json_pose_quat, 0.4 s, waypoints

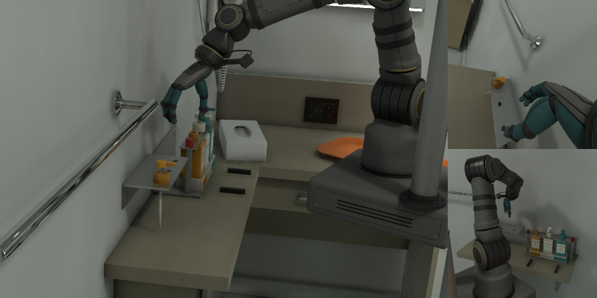R 397 322 219, 1 -1 -100, 45 89 -1, 52, tips 13 7 105, 18 71 105, 3 71 105. Base. Camera -360 1397 571, 50 -81 -30, -84 -54 5
{"arm": {"position": [0.397, 0.322, 0.219], "rotation": [0.006, 0.230, 0.973, -0.006], "gripper": 0.052, "thumb": [0.013, 0.007, 0.105], "index": [0.018, 0.071, 0.105], "middle": [0.003, 0.071, 0.105]}, "base": [0.000, 0.000, 0.000]}

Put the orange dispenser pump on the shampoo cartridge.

{"arm": {"position": [0.369, 0.405, 0.189], "rotation": [0.001, -0.166, 0.986, 0.000], "thumb": [0.012, 0.007, 0.105], "index": [0.017, 0.071, 0.105]}}
